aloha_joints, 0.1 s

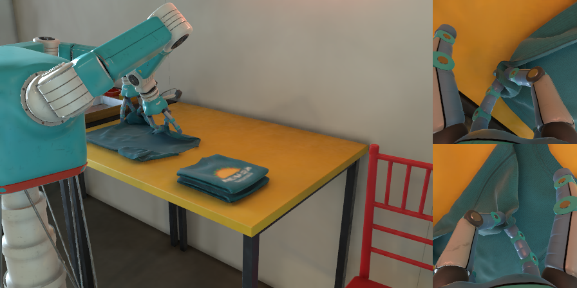R joints 115 26 -111 98 -97 52 95, 496 -20 69, 40 4 -92, -91 -7 -40, 1, tips 0 -8 121, 76 0 122, 0 6 119, -75 0 122. L joints 80 52 -75 86 -98 78 -32, 561 237 52, 16 1 -99, 11 -99 1, 1, tips 0 8 122, 75 0 122, 0 -6 121, -76 0 122. Torso joints 374. Base. Camera -354 -1146 534, 65 67 -36, 71 -70 -1
[1.395, 0.905, -1.317, 1.503, -1.705, 1.353, -0.561, 0.01, 0.000, 0.008, 0.122, 0.075, 0.000, 0.122, 0.000, -0.006, 0.121, -0.076, 0.000, 0.122, 2.004, 0.461, -1.940, 1.709, -1.687, 0.901, 1.654, 0.01, 0.000, -0.008, 0.121, 0.076, 0.000, 0.122, 0.000, 0.006, 0.119, -0.075, 0.000, 0.122, 0.374, 0.000, 0.000, 0.000]

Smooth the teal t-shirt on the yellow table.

[1.388, 0.925, -1.322, 1.559, -1.733, 1.343, -0.515, 0.00, 0.000, 0.001, 0.118, 0.076, 0.000, 0.122, 0.000, 0.003, 0.116, -0.076, 0.000, 0.121, 2.008, 0.459, -1.959, 1.766, -1.775, 0.887, 1.746, 0.00, 0.000, -0.003, 0.119, 0.076, 0.000, 0.122, 0.000, 0.001, 0.116, -0.076, 0.000, 0.122, 0.374, 0.000, 0.000, 0.000]
